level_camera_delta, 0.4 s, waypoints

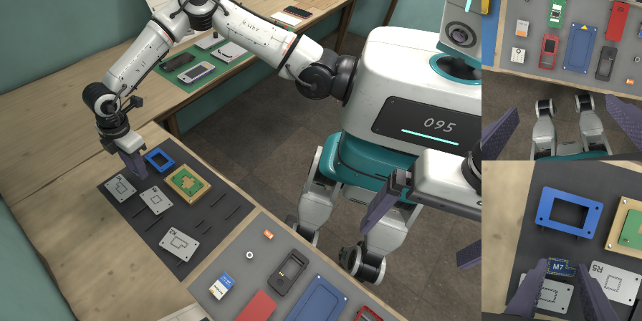R -306 634 465, -1 100 0, 81 0 -59, 43. L 263 395 156, 0 100 0, -92 0 38, 128. Base. Camera 681, 0 78 62, 100 0 0

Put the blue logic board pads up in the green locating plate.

R537491495501417499495 L500500500 B500500500
